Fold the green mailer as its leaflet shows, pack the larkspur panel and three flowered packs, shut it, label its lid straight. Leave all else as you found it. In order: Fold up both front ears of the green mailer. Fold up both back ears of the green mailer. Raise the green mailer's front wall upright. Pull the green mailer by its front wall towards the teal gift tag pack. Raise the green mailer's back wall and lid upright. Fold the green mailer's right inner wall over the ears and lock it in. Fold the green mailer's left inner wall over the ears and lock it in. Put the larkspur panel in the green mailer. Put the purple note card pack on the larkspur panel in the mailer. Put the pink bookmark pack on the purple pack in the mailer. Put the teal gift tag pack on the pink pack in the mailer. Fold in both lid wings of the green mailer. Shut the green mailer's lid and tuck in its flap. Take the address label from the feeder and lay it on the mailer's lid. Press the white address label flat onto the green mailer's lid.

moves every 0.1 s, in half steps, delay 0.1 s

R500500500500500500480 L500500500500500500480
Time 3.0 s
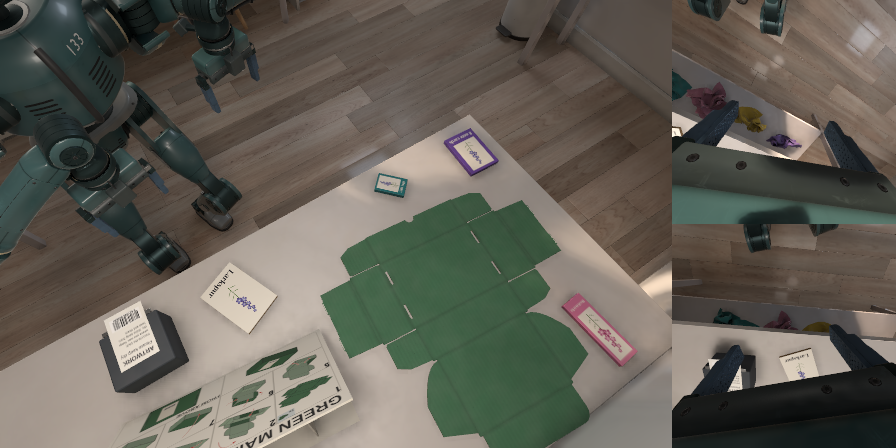C566 R401667330500600500563500577110e345644290 L439666403500600500564500577110e455638471

R500504491503520501500e485484491 L506504493499480503500e497488499
R501510478507550501463e461460483 L513510481499450507465e499484498
R500514467509570500500e446442479 L518514472500428509500
R500516462509576500462e446442483 L521518468500422509463
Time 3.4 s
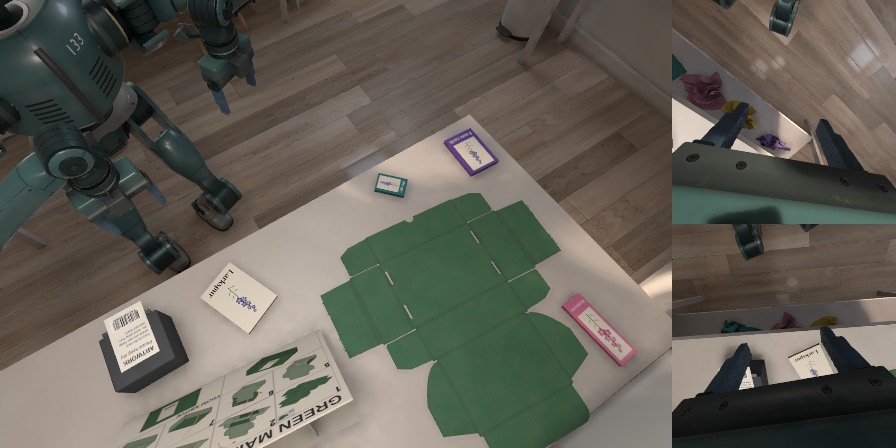C566 R401669326500600504584498555080e339636288 L441668400496600499538502593078e455636471

R500516462511576499500e454470486 L522518470498420510500
R500514462511576499460e461496487 L522516470497422508461
R500516462511578499500e466504489 L521516468499422507500
R503516463509578500461e469506490 L521516468500422509463
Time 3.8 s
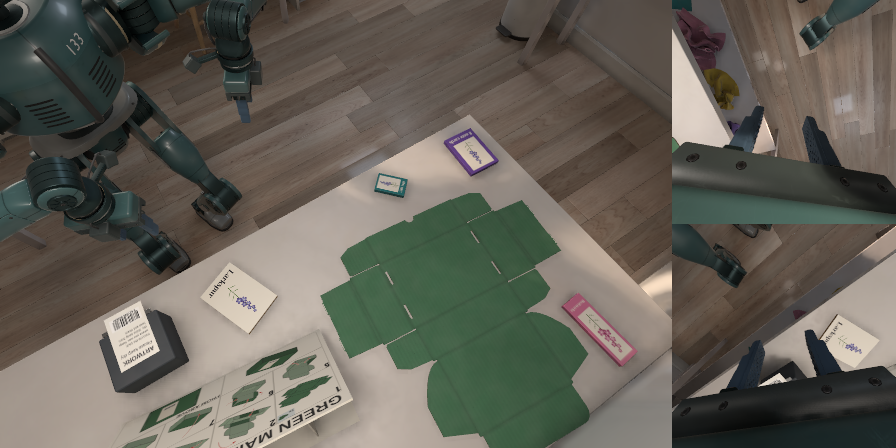C566 R401672318504599510600496501044e330633285 L446672393492600495481504598042e456637468

R503516463509576500500 L523516468498420510500
R502516462509576500472 L523516469497420508474
R501516460508576498500 L523518469494422507500
R503516459506576495484 L523516468494422505485
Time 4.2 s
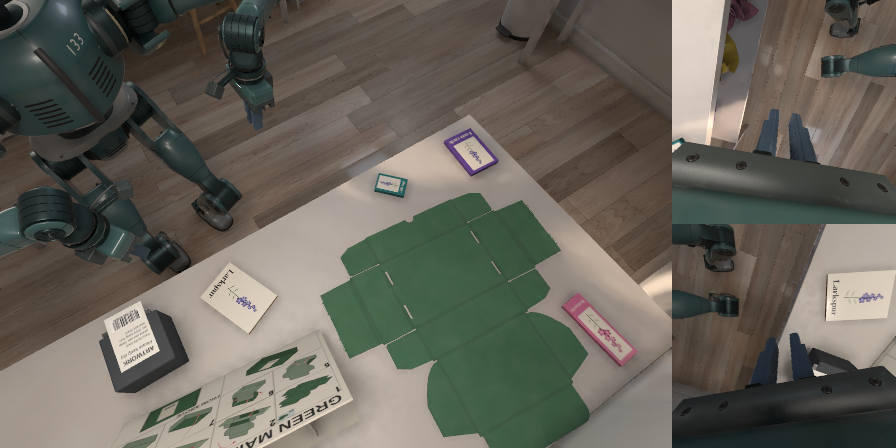C566 R401675311509599513589498454012e326634283 L450675388490599489435502576011e456638467

R504516461506576493500 L527516468493422503500
R503516459505576491500 L527516468492422502500
R503514459503576492500 L527518468491420500500
R502514457502578490500 L525516469490420498500
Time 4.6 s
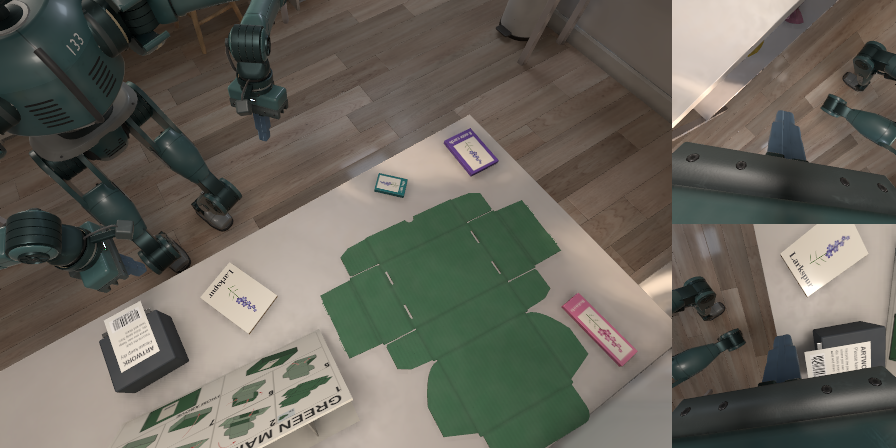C566 R402679301522597507544496410000e317637282 L456679380499598478402504521000e457640465

R504516456500578491500 L528516470490422498500e503498488
R501516455500576491500 L528516470490422498500e504498480
R501516455502576490500 L529516471490422498500e504496476
R500516456502578490500e491500500 L527516472490420498500e505502469
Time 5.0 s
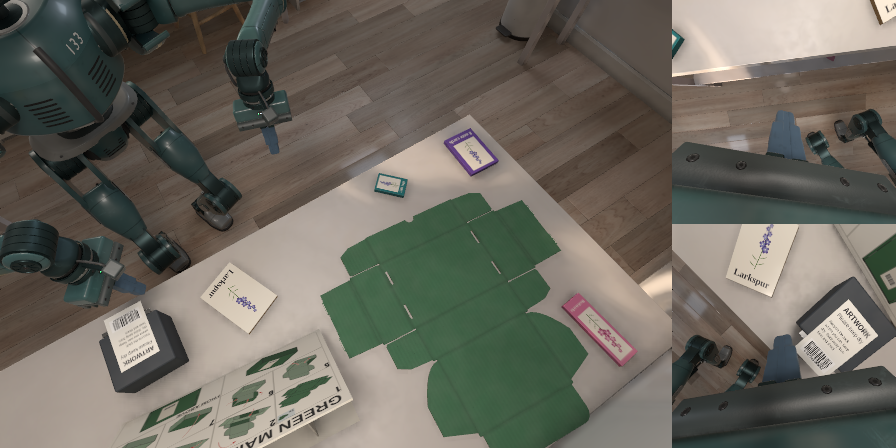C566 R402682292528596493489496401000e313638281 L462683374514596475406504465000e458640461

R500510467501558493500 L521510479493440499500e504502472
R500504485498528496500 L511506491497472499500
hold
hold
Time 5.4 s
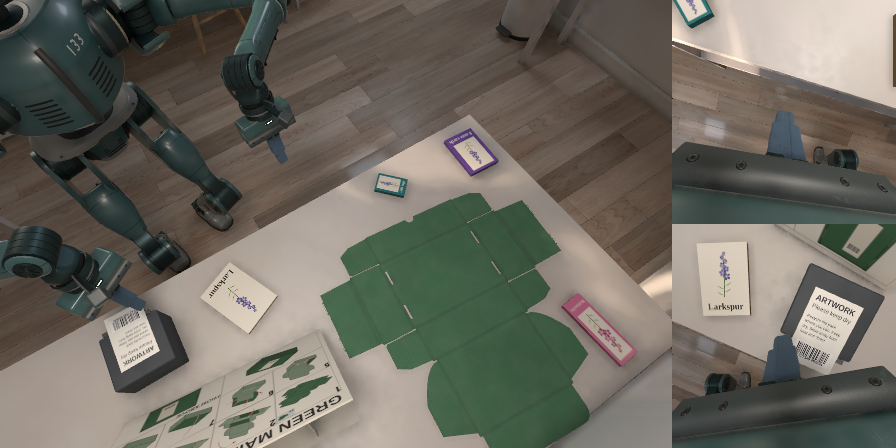C566 R402684287529595485463496407000e313638281 L465684371521595477419504441000e458640458

R501500497500504500500 L502500499498496501500
R501506482500530496500 L511506491496468500500
R498512468501554493500 L520512482493444499500
R497510475502542495500 L514510483495456498500
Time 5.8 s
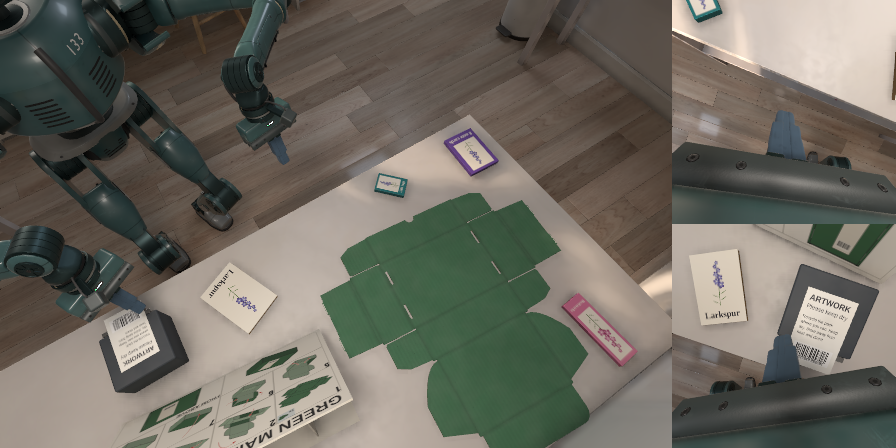C566 R402685284528594480445498416000e313638281 L467685369526594479433502426000e459640455

hold
R502498499
R502500499500500500500 L501500502500500500500
R500500500 L500500500
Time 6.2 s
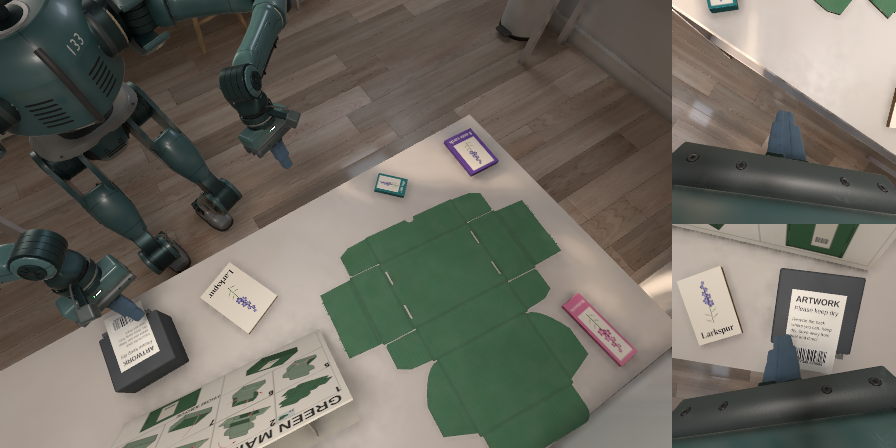C566 R402686283527594478439499420000e313639281 L468686368528594480439501421000e459640453

hold
hold
B500501500
B501503499
B502506497
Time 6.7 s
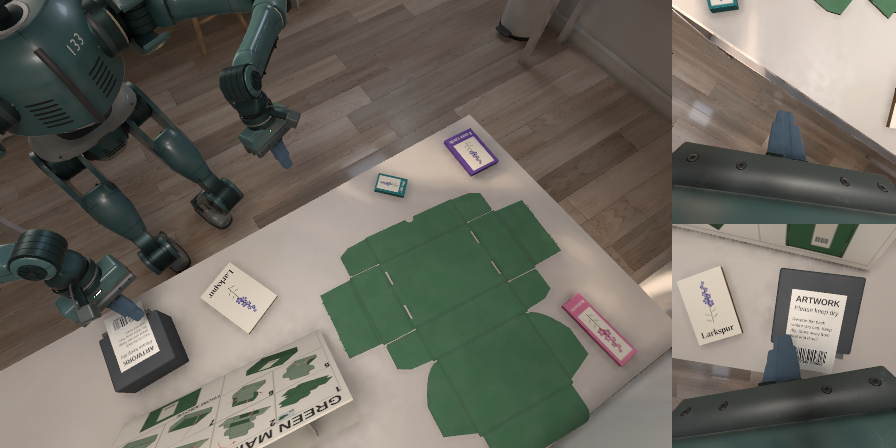C566 R402686283527594478439499420000e313639282 L468685368528594480439501421000e459640453

B504508496
B504510496
B505512495
B506515493
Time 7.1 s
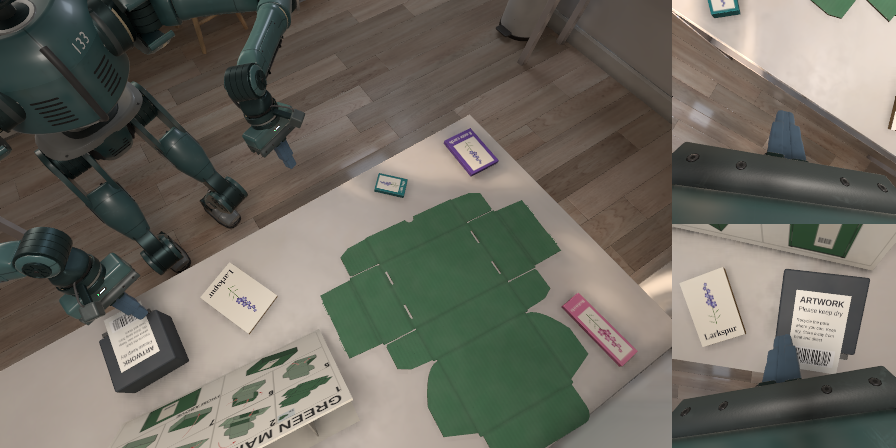C566 R404686284527594478439499421000e315639283 L470686368528594480438501421000e462640454

B507517492
B508519492
B508521491
B509524490
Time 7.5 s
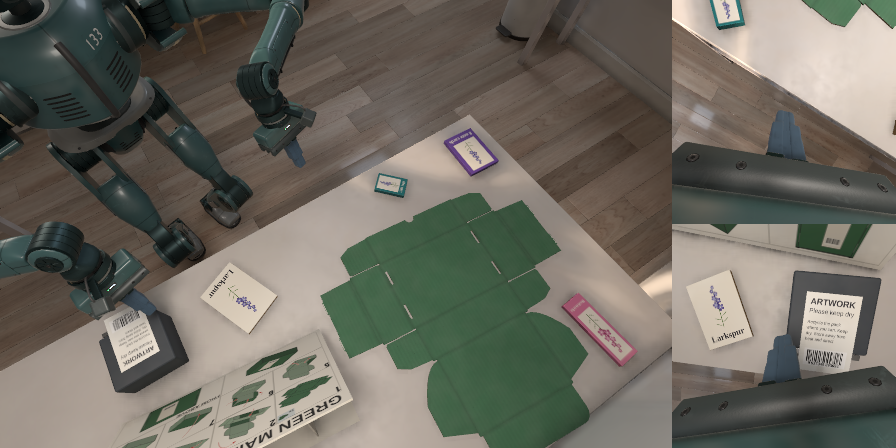C566 R408686286526594477437499422000e319639287 L476685369527594480437501423000e470640454

B510525489
B511527489
B512528488
B512530487
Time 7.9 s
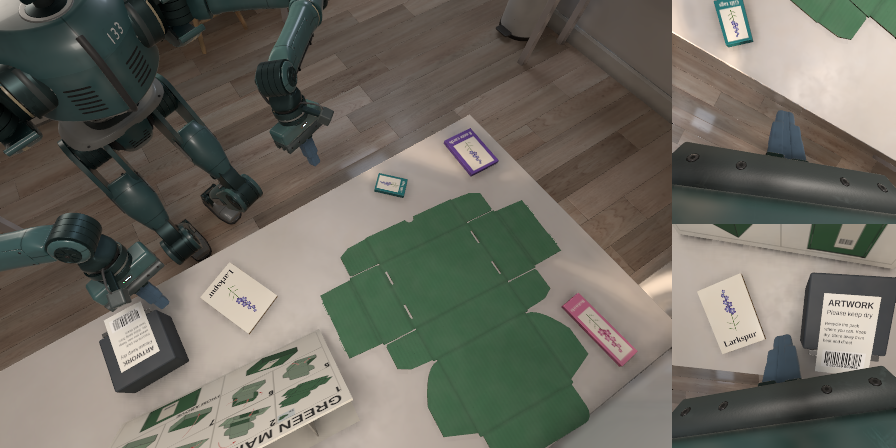C566 R415686290525594477434499425000e327639295 L486685370526594479434502425000e484640456

B513532486
B513534485
B514535485
B515536485
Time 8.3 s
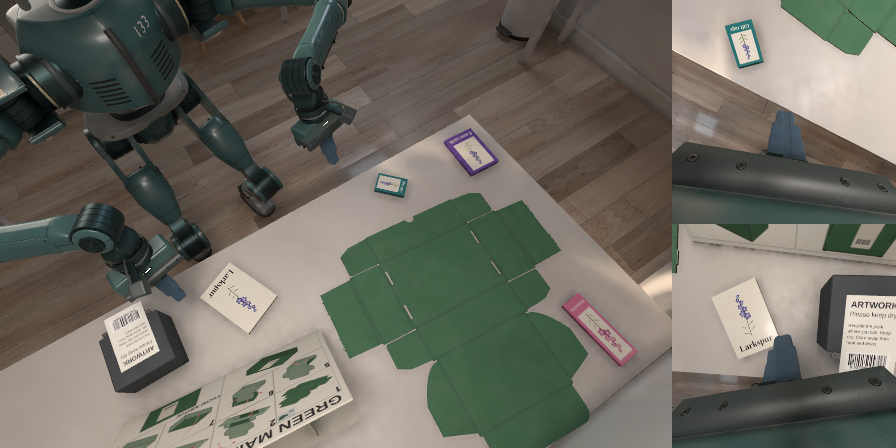C566 R422686293524594475431499427000e335639303 L497686371525594478431501428000e499640457

B515537484
B516538483
B516538483
B516539483
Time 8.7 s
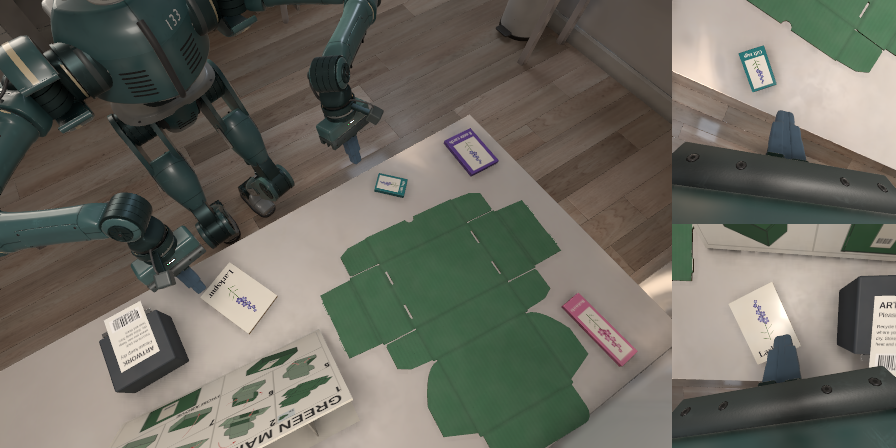C566 R432685297523594474428499431000e345639311 L510685371524594476428501431000e517640457

B516540483
B517541482
B517541482
B517541482
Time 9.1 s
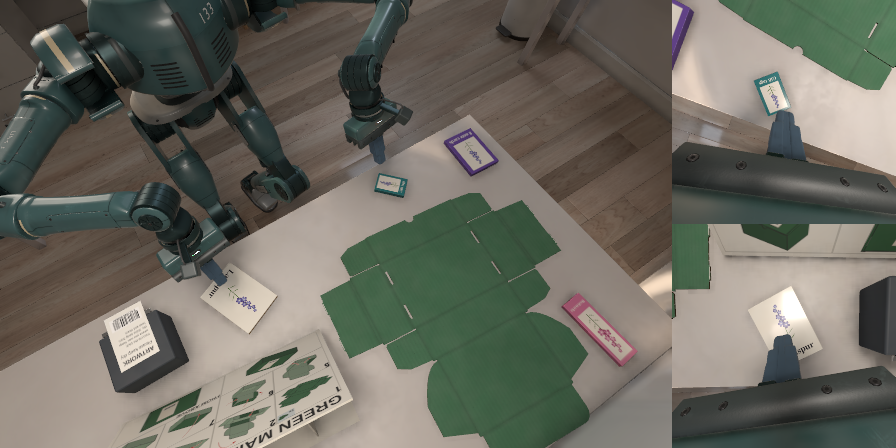C566 R442686301522594473424499435000e356639319 L524685371523594475424501435000e535640456

B517542482
B517542482
B517541482
B517541482
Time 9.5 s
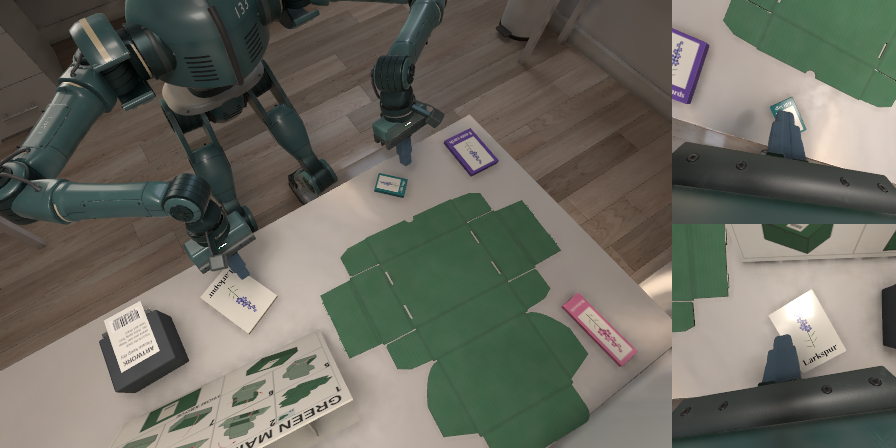C566 R453686304520594472421499439000e368639327 L538686370522594474421501439000e554640454

B517540483
B516540483
B516539483
B516539483
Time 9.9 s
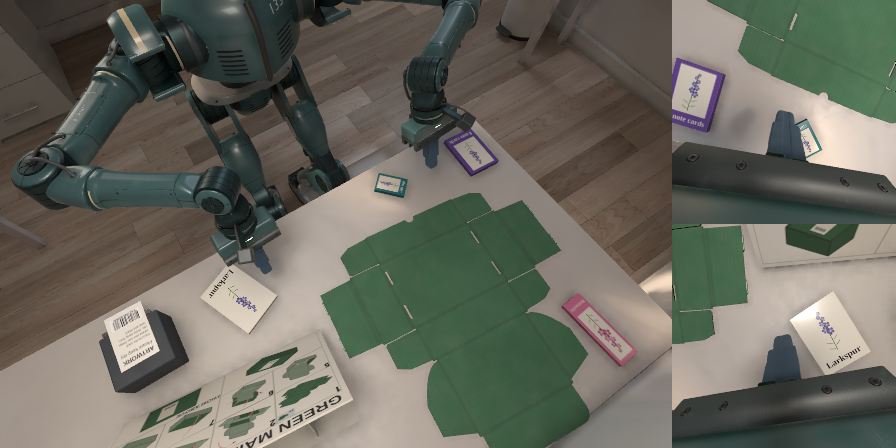C566 R463686307519594471418499442000e377639332 L551686368521594473418501443000e568640452

B515538484
B515537484
R500500500 B514535485
L500500500 B514534485
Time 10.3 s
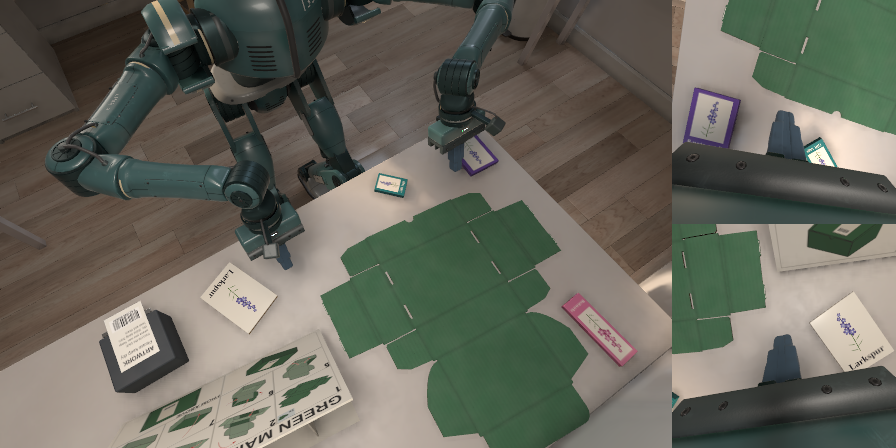C566 R474685309517594470415499447000e392639339 L565685366519594472415501447000e589640448

B513532486
B513531486
B512530487
B511528488
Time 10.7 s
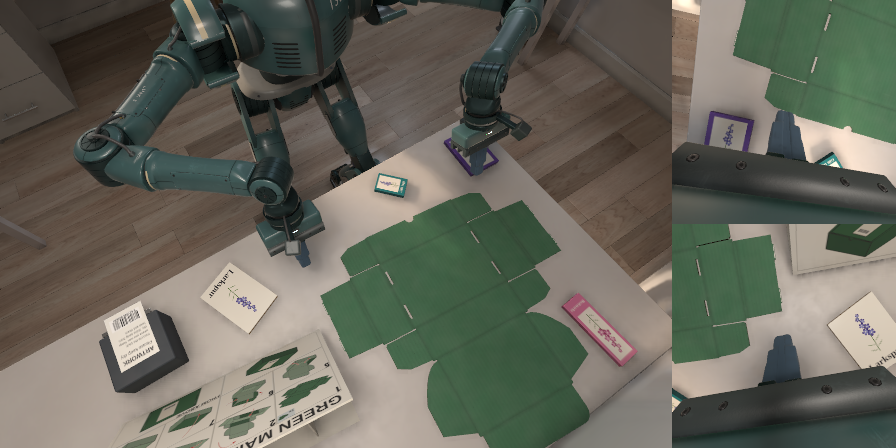C566 R483686310516594469413499450000e401639344 L576685363518594471413501451000e603640444

B510526489
B510524490
B509522490
B508520491
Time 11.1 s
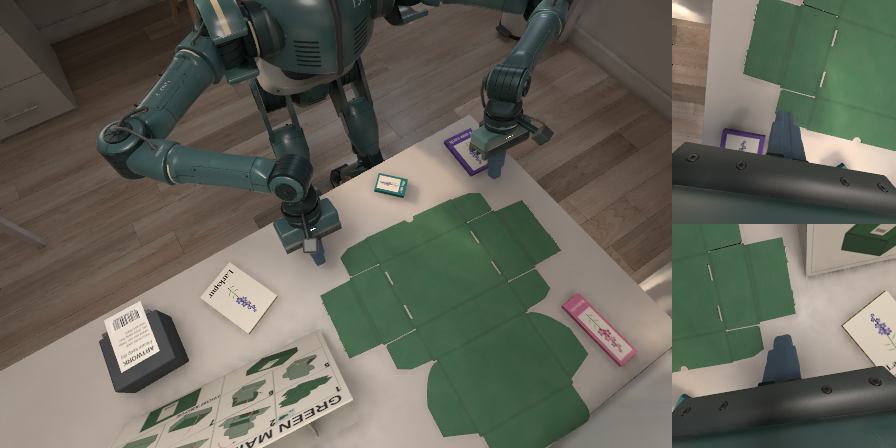C566 R490686311515594469412499453000e409639347 L585685361517594471411501454000e614640441

B507518492
B507516493
B506514494
B505512495
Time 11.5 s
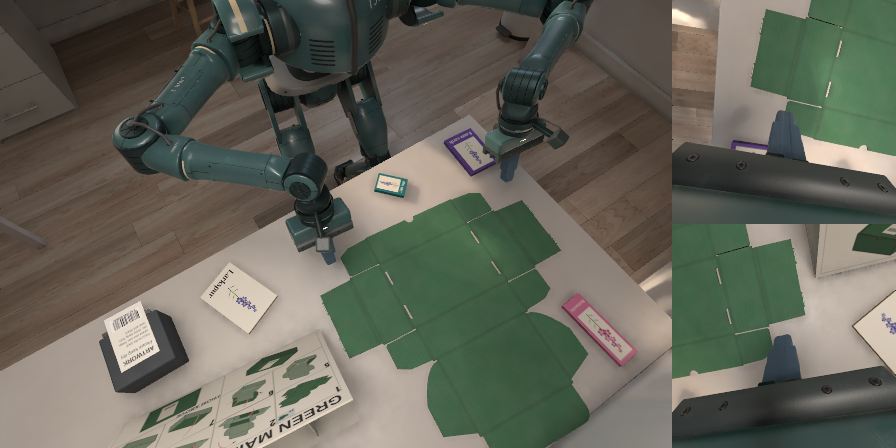C566 R494686311514594469411499455000e414639349 L591686359516594470410501456000e621640439

B503509496
B502507497
B502505498
hold
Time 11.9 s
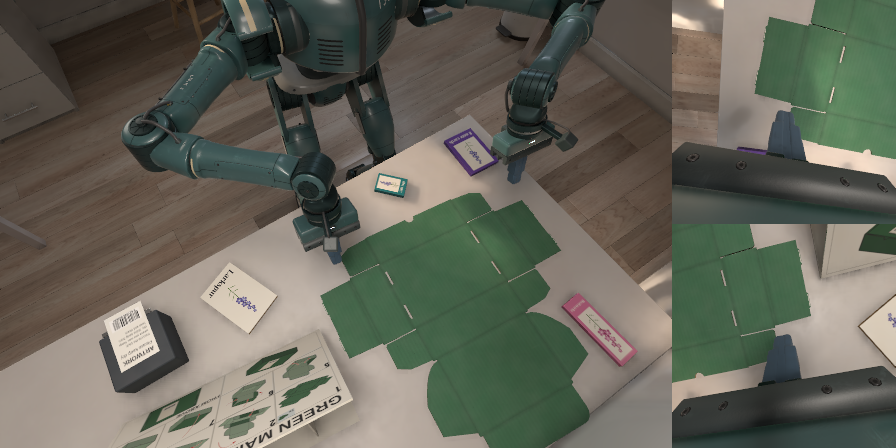C566 R496686311514594468410499456000e416639350 L593686358516594470410501457000e624640438

hold
hold
hold
hold
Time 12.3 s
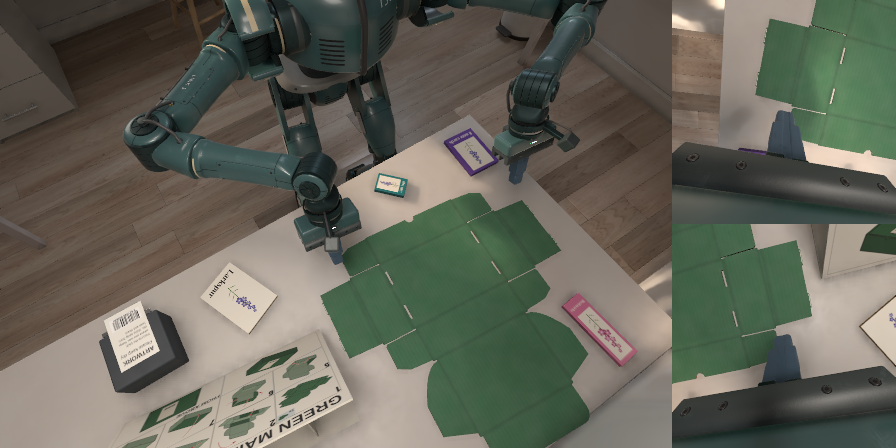C566 R497686311514594468410499456000e417639350 L594685358516594470410501457000e624640438

R498548501503500501500 L500548504503500501500
R497594503505498502500 L498594510503500503500
R497610503 L499610512503500503500
R499592503503498503500 L497590508
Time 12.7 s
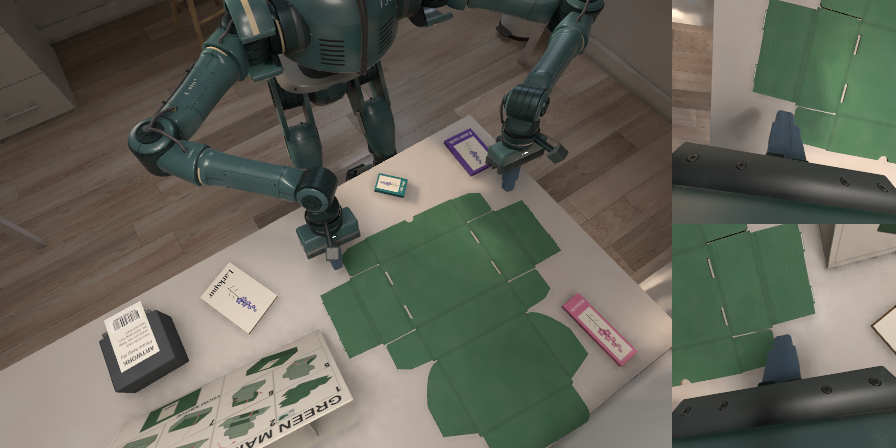C566 R496701312513595471410499456000e417645350 L593701359515595472410501457000e625647439

R499568503 L498570505
R501550502 L498552501
R500526500 L500528500
R500510500
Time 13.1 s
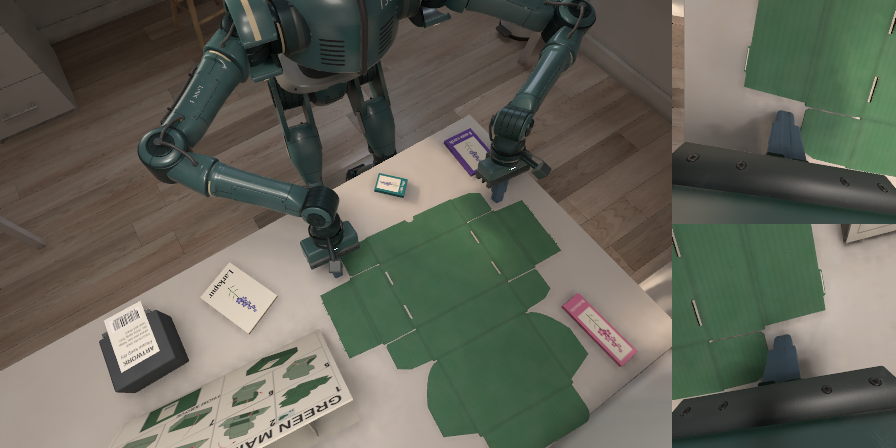C566 R496711312513595472411499455000e418649350 L593711360515595471410501457000e624651439

L500508500503498501500
hold
hold
R509504505 L489506496
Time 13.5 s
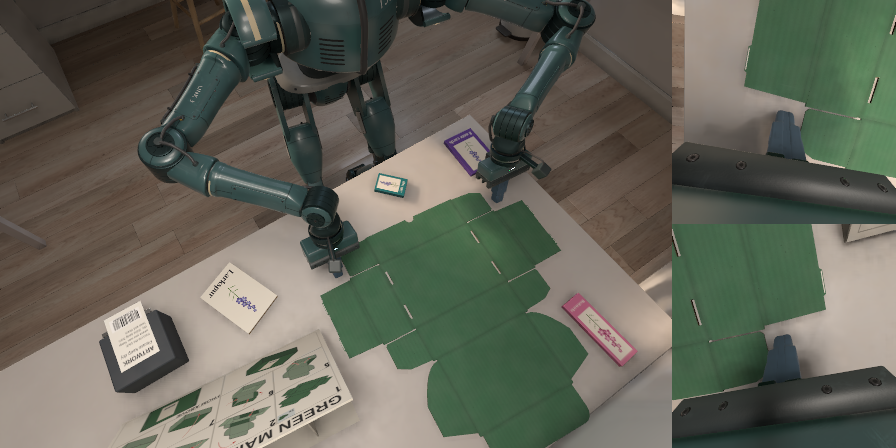C566 R496711312513595472411499455000e418649350 L593711360515595472410501456000e624651439

R518502510 L479504492
R524502513 L473502488
R520502510 L478502490499502503500
L489502494
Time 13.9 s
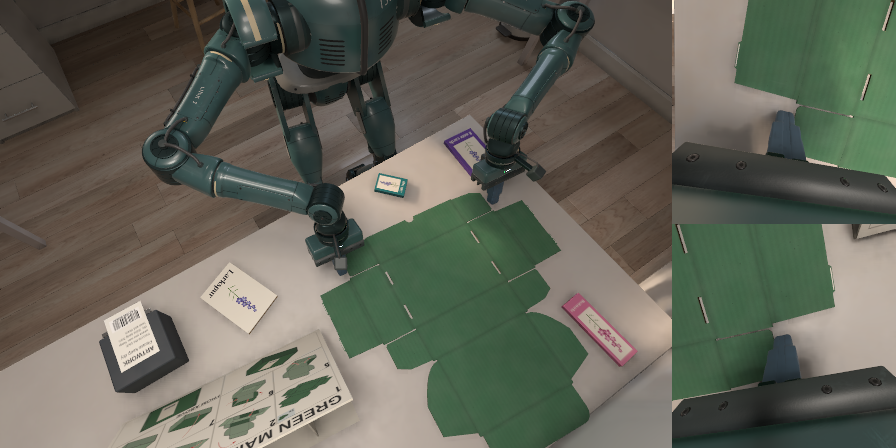C566 R499711314512595472411498455000e420649349 L589711359515595473410501456000e623652436

R505500502
R505496502501500497500 L494496496
R505490502 L494490496
R506480504e502484499 L492480497e501484497
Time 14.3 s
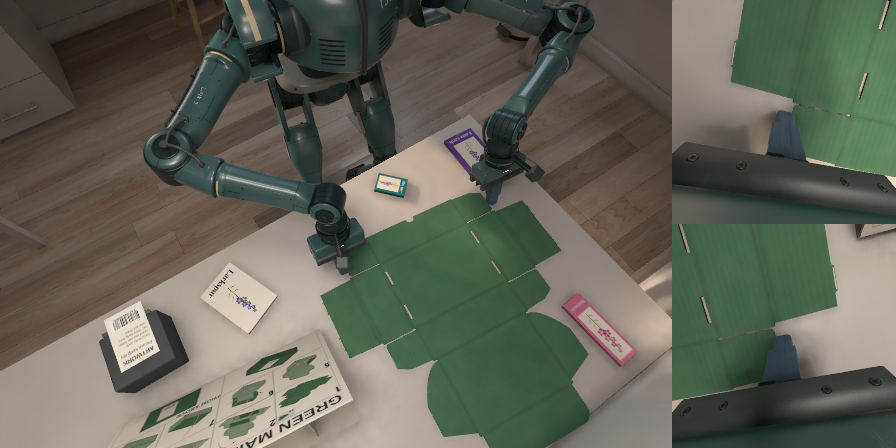C566 R500710314512595472410498456000e420649349 L589710359515595473410501456000e623652435

R509472505 L491472495
R512468508 L489468494
R515468509 L483466492
R519468509 L481466491
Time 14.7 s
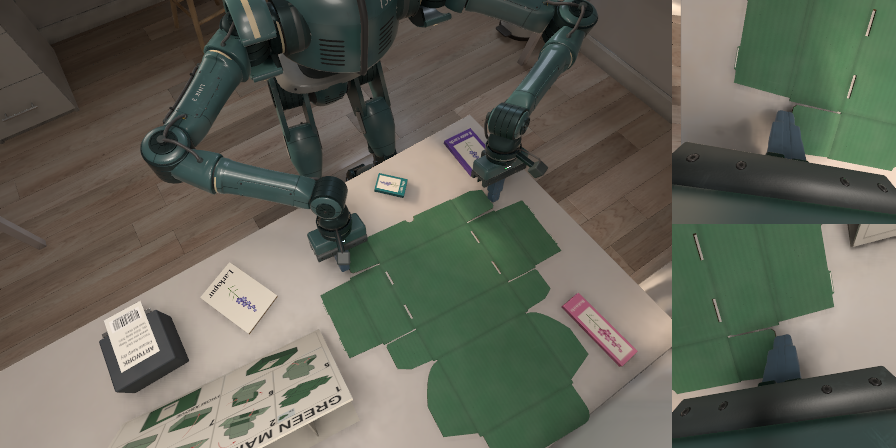C566 R501704315512595471410498456000e421646348 L588704358515595473410502456000e623648434

R522468510 L478470490
R526472512 L474472488
R528476513 L472476487
R532486516504498494500 L466484485497502508500
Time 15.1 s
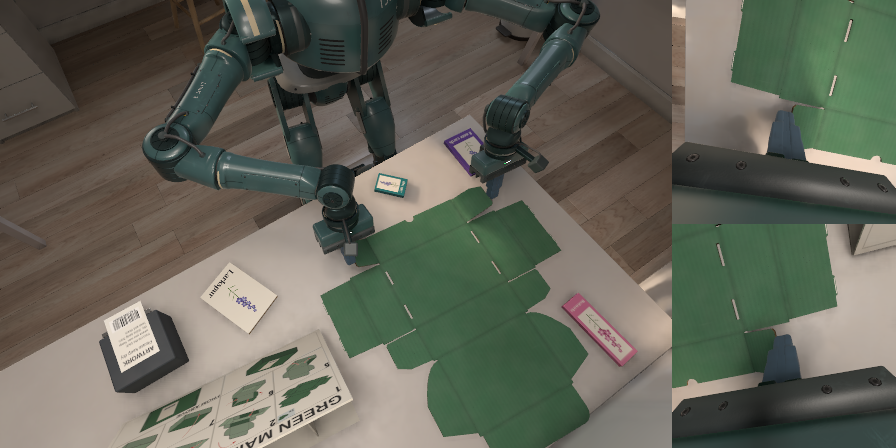C566 R504699316512595471410498456000e423644348 L585699356515595473410502456000e622646432

R534494517508498488500 L464494484495502513500
R541504521509498485500 L458504480493500514500
R542502520507500486500 L459502477493500514500
R546504523507500486500 L455504479491500515500
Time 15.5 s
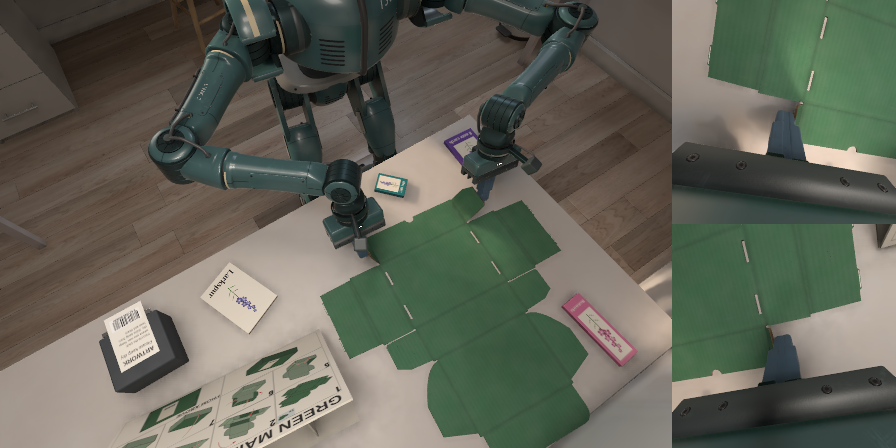C566 R512697321521595476411508455000e427644346 L576697352506595469410492456000e619647428

R546510523508500483500 L454510477490500518500
R546518523510500482500 L454518477490500518500
R546528523510500482500 L454528477492500517500
R542534520507500486500 L458534480493500514500
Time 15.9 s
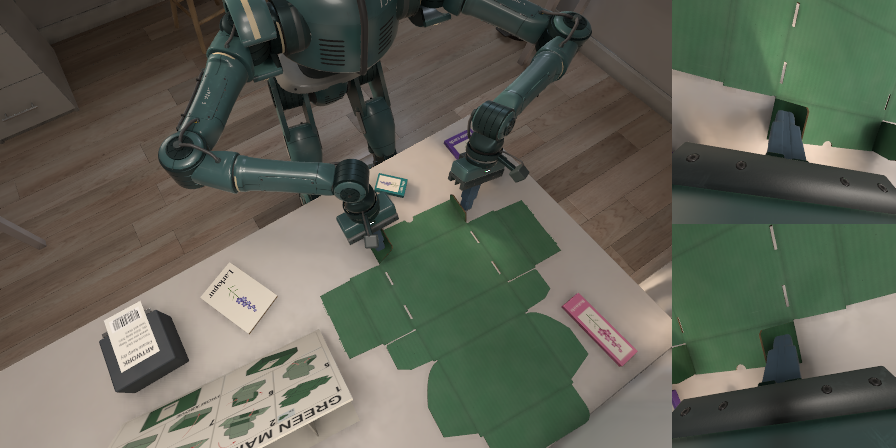C566 R521700325531593481412520456000e429647346 L568700348496593463412480457000e618650426

R534536515504500489500 L466536483495500509500
R526534512 L474536488498500505500
R519532509 L482532490
R511520504 L491520495
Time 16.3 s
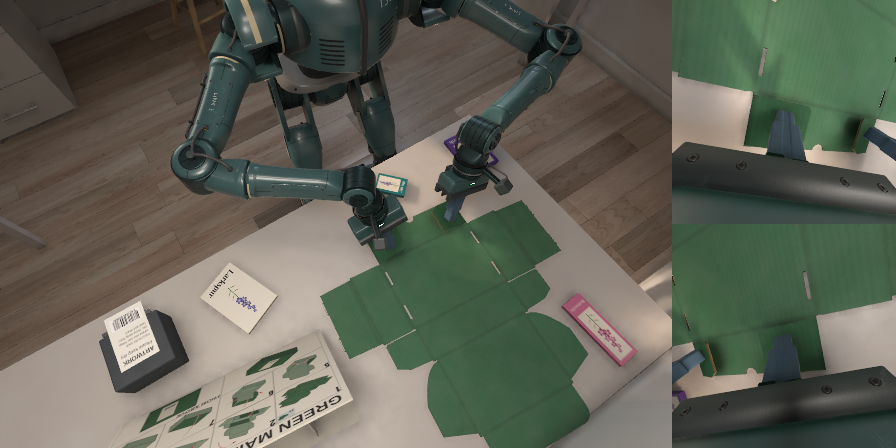C566 R528707328536592484414526457000e432652346 L561707345491592461414473458000e615655423

hold
hold
R497504523502502499500e494494501 L495504518500502500500e509494511
R494504545502504499500 L493504538500504500500
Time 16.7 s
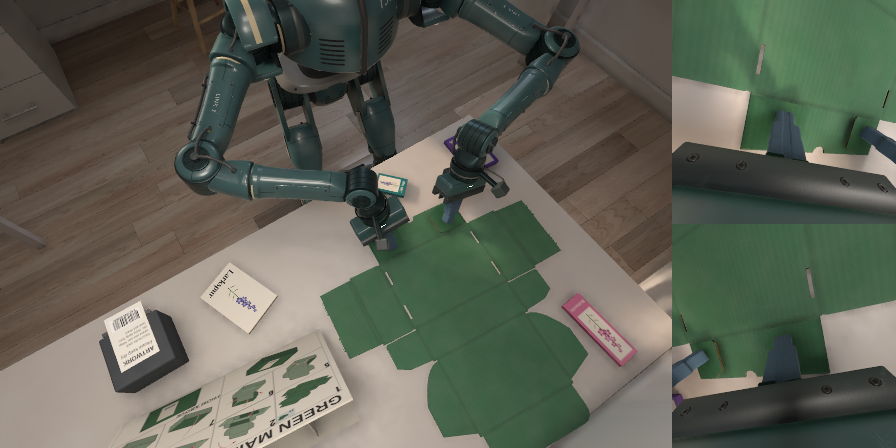C566 R528708330536592483414527457000e433653346 L560708346491592461413473458000e615656423

R491506557500506500500 L493506552500506500500
R489506553 L496506548500506500500
R492506535 L497506532
R495506513503502501500
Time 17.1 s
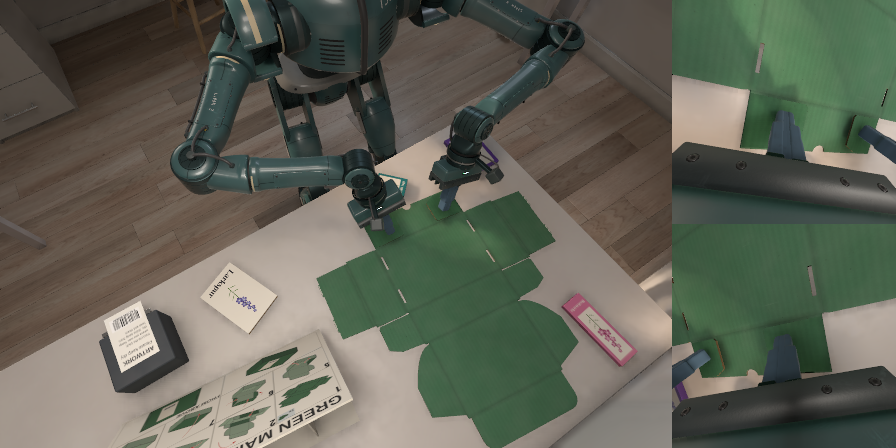C566 R527708339537591482413527459000e432653346 L559708354489591460412473461000e618656428

hold
hold
R491460484501500502500 L515460495
R484416465500498504500 L532416488504500498500
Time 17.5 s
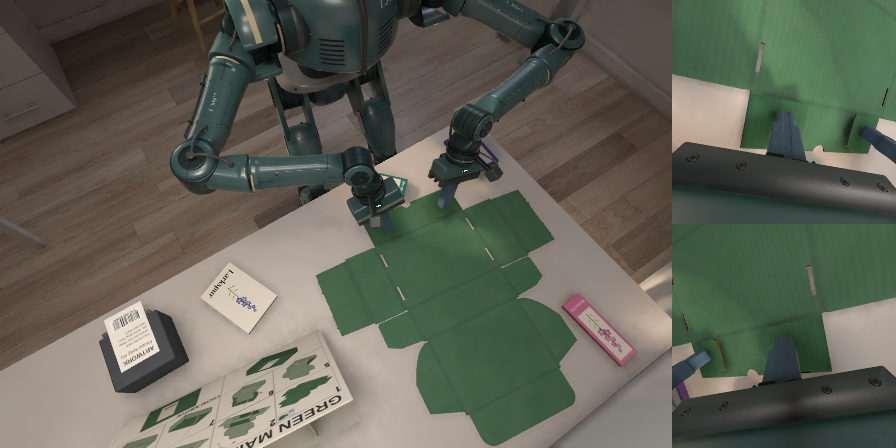C566 R526706339536592482412527460000e431652346 L560706354489591461412473461000e619655429

R479400439497500508500 L556400474503500492500
R473420422494500511500 L574420466505500487500
R467452401488500512500 L593450459503498483500
R464478389484500512500 L604476454501498482500
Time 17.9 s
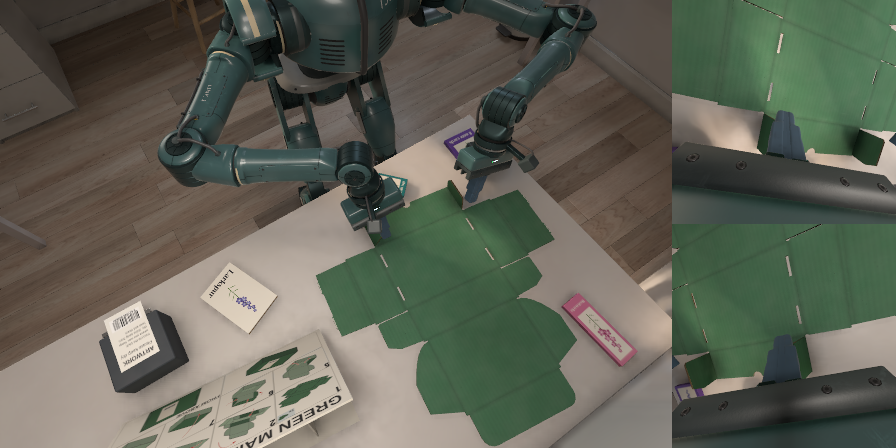C566 R521689323530593478411519459000e430643346 L575689347497593463410481460000e620646428

R464500384484502512500e506486499 L612500451498498481500
R469512384484502512500 L610512447497498479500e497490495
R477524387485502511500 L599526443498498481500
R487538391488502508500 L588534437497500484500
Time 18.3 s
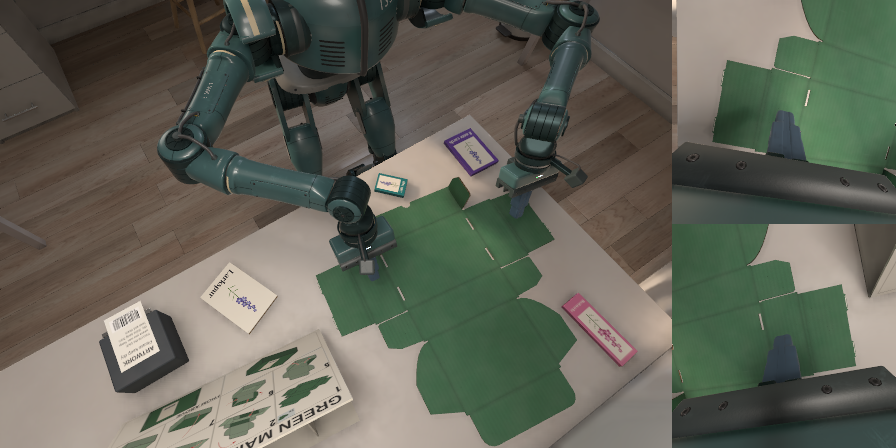C566 R514691298521592467409506458000e433642345 L597691336510592462409493459000e619644427

R501554396492502506500 L576554432499500489500
R511560405494500507500 L566560428500500491500
R514564421496500506500 L552562436501500493500
R514562439495500504500 L536560450
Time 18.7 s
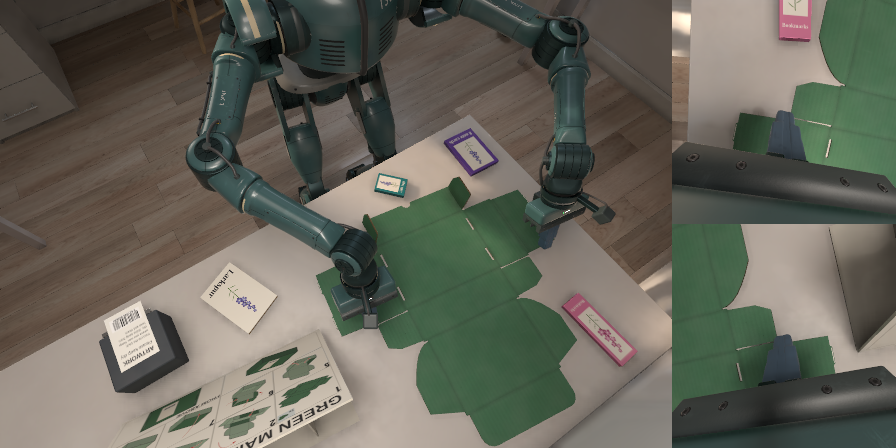C566 R515703278517592464409500459000e446647344 L612703322516592463409500460000e611649417

R510554465 L519554469
R508546488 L507544486
R504528498 L501526497499500498500
L497510499
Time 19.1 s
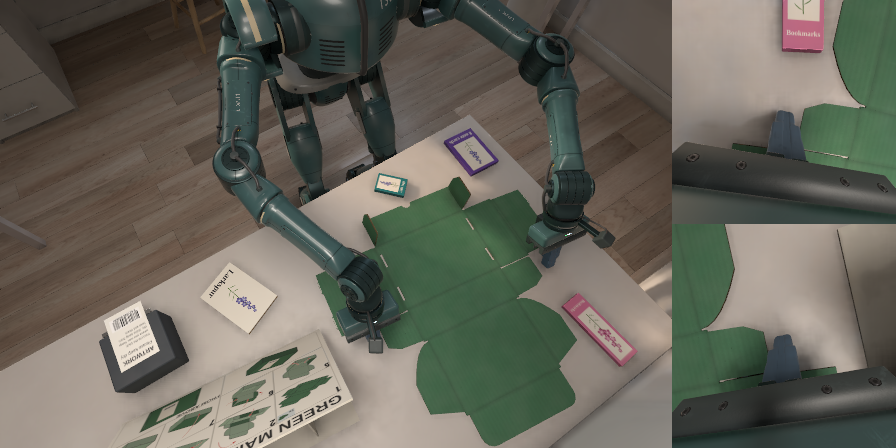C566 R516711274516591462409499458000e452652344 L615711318517591463409500460000e607653413

hold
hold
R512506503 L490506493
R522502505 L482504489
R528502509 L475502485
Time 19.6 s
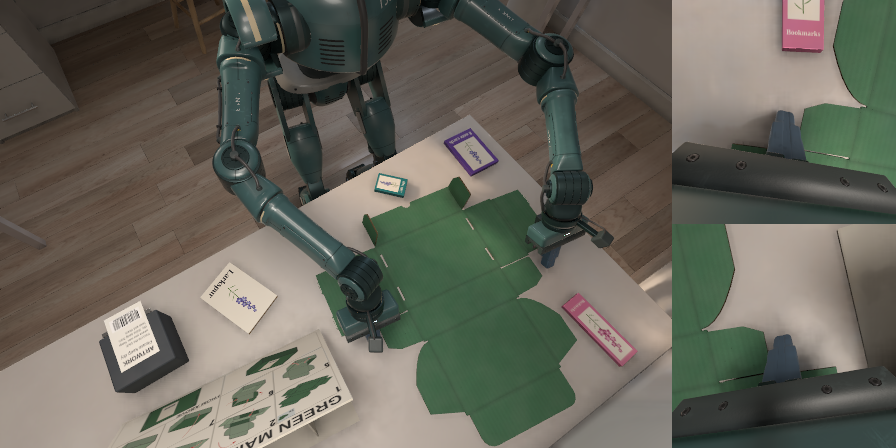C566 R517711274516591462409498459000e453652344 L614711318517591463409501459000e606653412

R523502507 L479502488
R513502505 L486502493
R507500501
R507496501 L492496497
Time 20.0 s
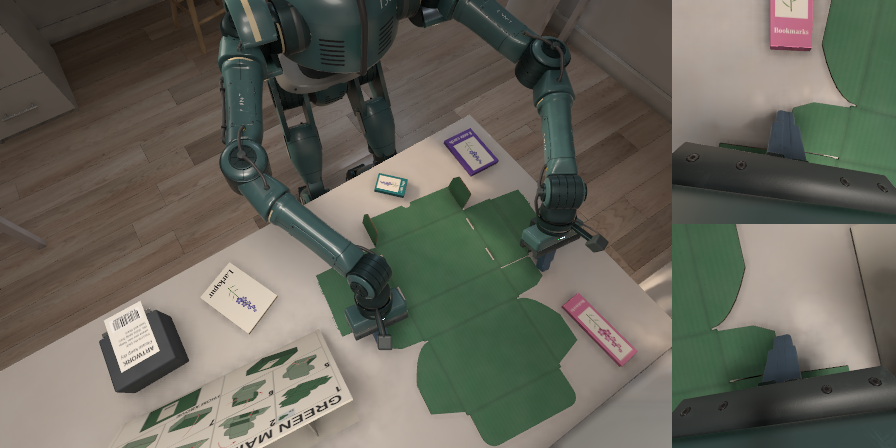C566 R520711275515591462409498459000e455652344 L611711316517591463409501459000e605653411

R508490503 L492490497
R509480505 L492480497
R511472506 L489474496
R514470507 L487470495
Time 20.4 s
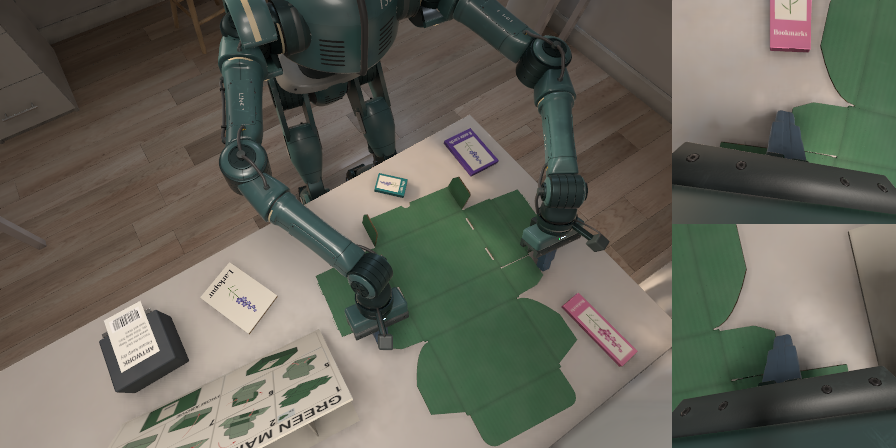C566 R520709275515591462409498459000e455651344 L611709316518591464409501459000e605652411

R517468508 L483468492
R520468510 L478466490
R523468511 L475468489
R526474514 L473474488
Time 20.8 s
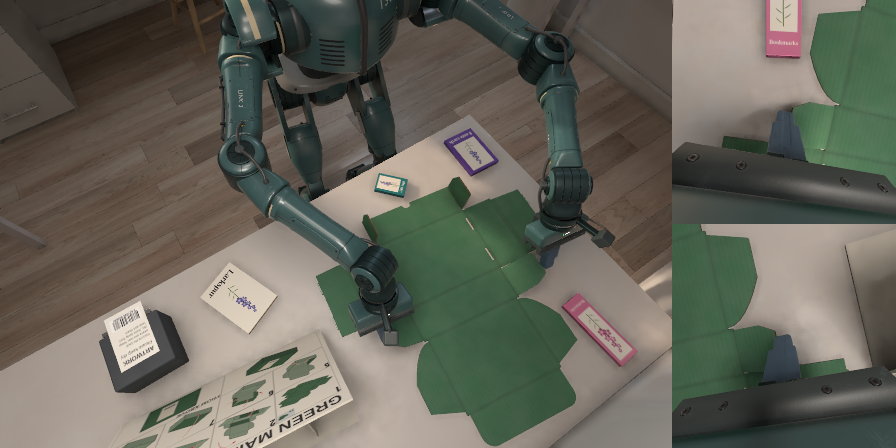C566 R522701276515591462409498459000e456647344 L609702315518591463409502459000e605648410

R531476514503498497500 L470478487
R534486515504498494500 L467486486497500508500
R537496518506498489500 L462496484495500513500
R545504521507498486500 L456504481494502516500
